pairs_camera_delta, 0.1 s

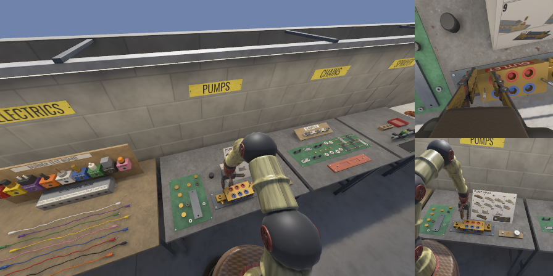R 142 351 1034, 1 72 69, 99 -10 10, 36. Base. Camera 1058, 0 -72 -69

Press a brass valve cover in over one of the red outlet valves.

position x=-52 y=-15 z=+19 rotation rx=-0.1 ry=-1.4 rz=-0.7 grip=+9 | base forward=+0 left=+0 turn_left=+0.0
